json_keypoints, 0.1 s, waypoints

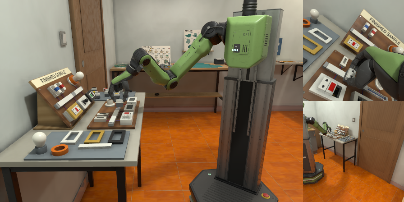R 544 -412 916, 1 -3 -100, 59 -81 3, 26, tips 15 26 124, 24 67 125, 6 68 125, -10 43 55. Base. Camera 1239 326 1200, -75 -59 -28, -61 79 -1
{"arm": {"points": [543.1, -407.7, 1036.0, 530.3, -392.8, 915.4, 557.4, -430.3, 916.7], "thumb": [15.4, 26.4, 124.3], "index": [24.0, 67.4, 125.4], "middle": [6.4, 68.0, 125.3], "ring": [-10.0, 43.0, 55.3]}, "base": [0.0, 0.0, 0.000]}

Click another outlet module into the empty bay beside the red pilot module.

{"arm": {"points": [543.0, -409.1, 1034.8, 534.7, -399.9, 914.4, 553.0, -425.2, 915.3], "thumb": [17.4, 50.5, 116.2], "index": [22.4, 54.5, 121.7], "middle": [5.8, 56.9, 121.2], "ring": [-9.9, 41.3, 57.0]}, "base": [-18.6, -0.4, 0.048]}
